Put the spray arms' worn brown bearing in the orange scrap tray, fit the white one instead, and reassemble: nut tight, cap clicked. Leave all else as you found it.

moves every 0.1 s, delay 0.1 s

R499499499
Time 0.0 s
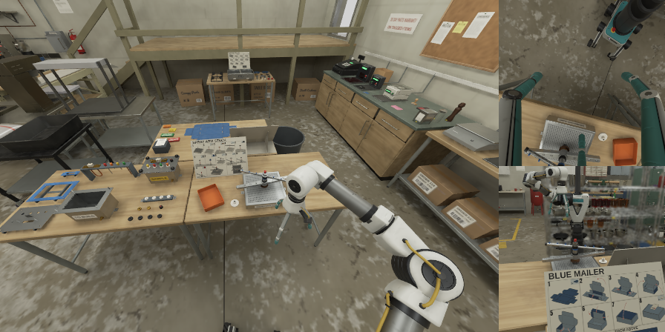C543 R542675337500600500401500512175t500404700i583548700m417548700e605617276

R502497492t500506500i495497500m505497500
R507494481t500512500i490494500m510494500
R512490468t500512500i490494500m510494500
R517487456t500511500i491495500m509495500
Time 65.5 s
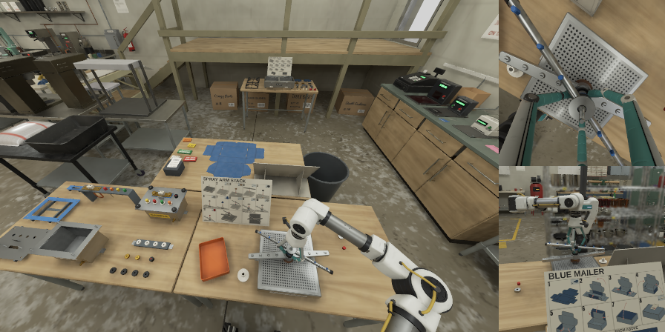C543 R548712321500600500600500498029t500480700i517510700m480512699e622648273

Rt500505500i499500500m503498501
Rt500500499i500500499m504497500
Rt500500499m505497499
Rt500502499i498499499m501499499
Rt500508498i491495497m506496497
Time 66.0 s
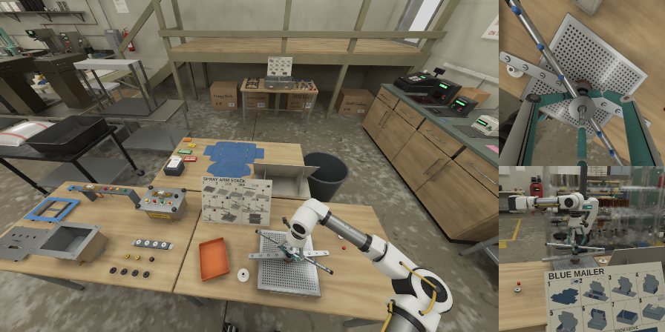C543 R548712321500600500600500498026t500481699i517510700m484510700e622648273

Rt500512497i486492496m512493496
Ri486492495m513492496
Rt500511497
Ri486491495
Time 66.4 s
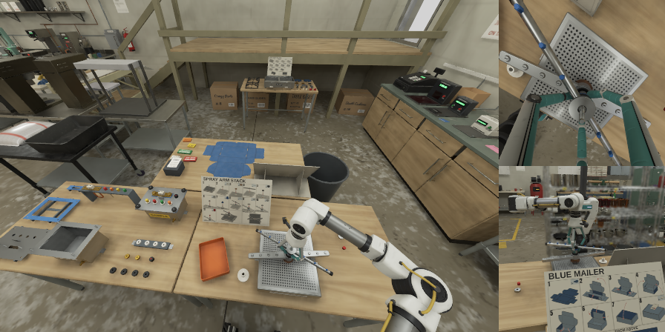C543 R548712321500600500600500498022t500483699i516509699m485509699e622648273

Rm513492495
Rt500511497
Rm514492495
Rt500512497i485491495
Rt500512496i485490494
R499497499i484490494m515491494
R499487499t500513496
R499474499m516491494
R499463499t500514495i482489493m517490493
R499457499
R499456499
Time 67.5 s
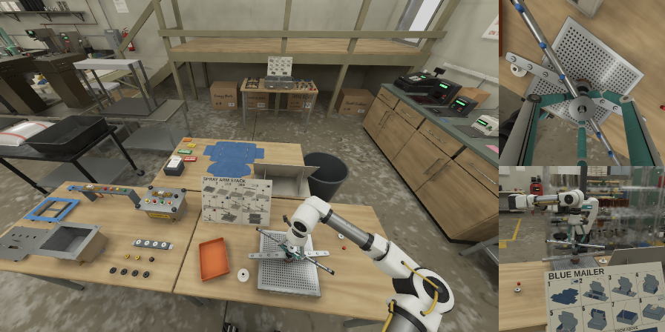C543 R548703321500600500600500498022t500483699i515509699m485509699e621645273

R500456499t500514496e497482498
R506454498500502500500e499480495
R515455498500505499500
R532466498500511499500
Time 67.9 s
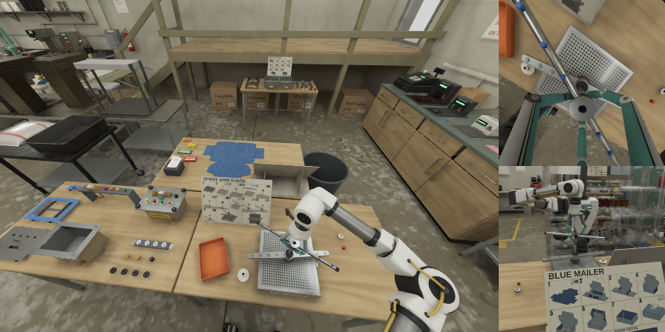C543 R550689321500600500600500496022t500483699i515509699m485509699e621639272

R549479499500516500500
R562490498500519500500
R569495498500519500500
R571497498500518500500e527510458
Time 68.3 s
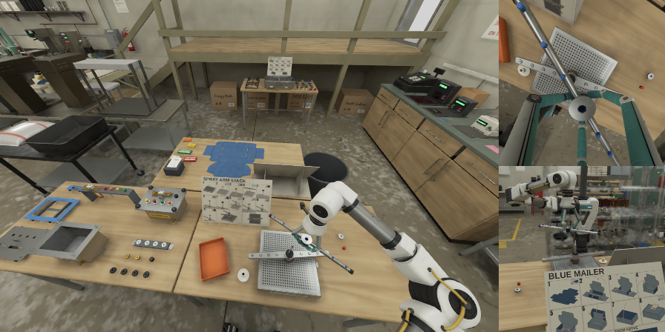C543 R568684321499600500597501478022t500483699i515509699m485509699e628640262

R571498498500517499500
R571498497500517499500
R571498497500516499500
R571498497500517499500
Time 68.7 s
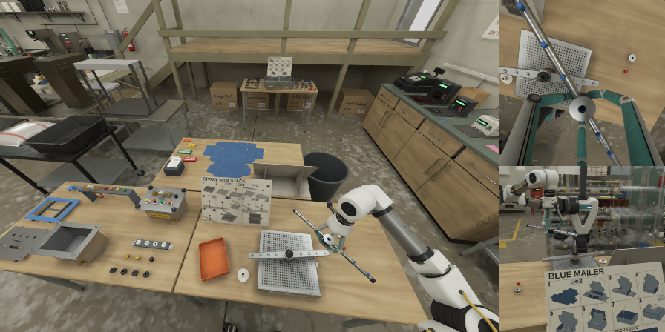C543 R591684321499600500591501460022t500483699i515509699m485509699e635643250

R571498498500517499500
R571498498500519499500i483488493
R571500498500521499500
R570505497500525499500e507506478
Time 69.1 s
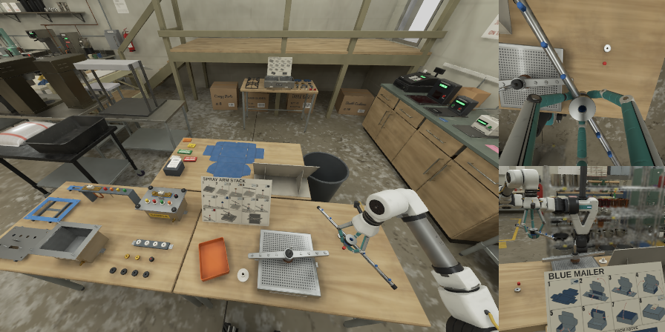C543 R611684321499600500583500444022t500483699i515509699m485509699e638646242

R569512497500527499500e507507480
R564523497500526499500e506509483
R557536498500522499500
R545549498500518499500
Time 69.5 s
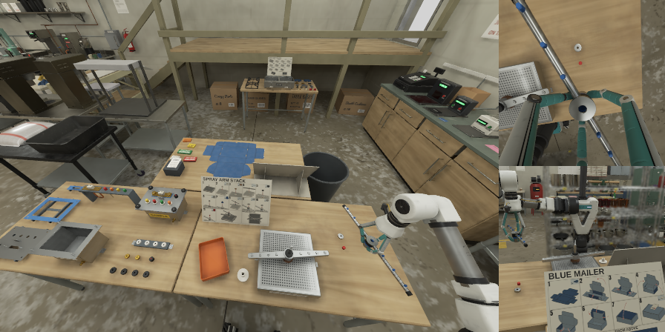C543 R633690321499600500564500423022t500483699i515509699m485509699e640648237

R533558499501516499500
R520564498501515499500
R511566498501514499500
R504562498500512499500
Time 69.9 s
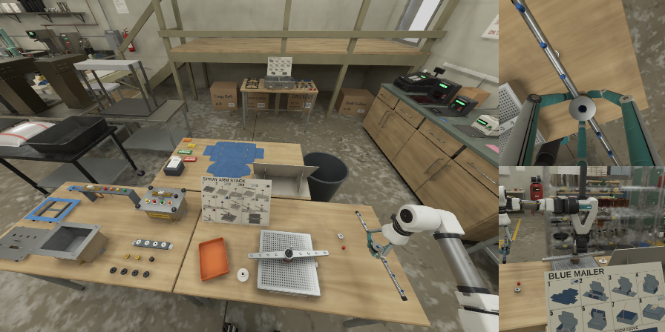C543 R644709321499600500549500413022t500483699i515509699m485509699e641655232

R501557499500509499500
R499551499
R499547499
R498542498501501500500
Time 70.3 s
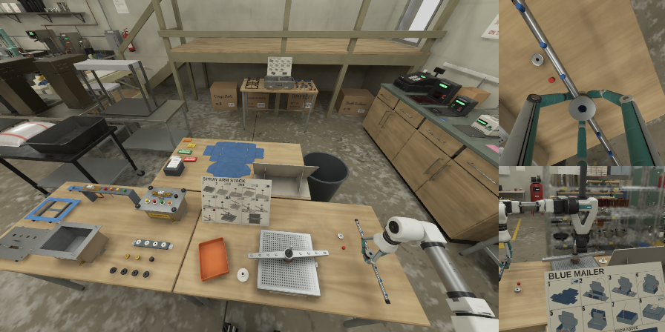C543 R645728321500600499540499408022t500483699i515509699m485509699e642659231

R498537498e500506500
R498528499
R499519499
R499510499
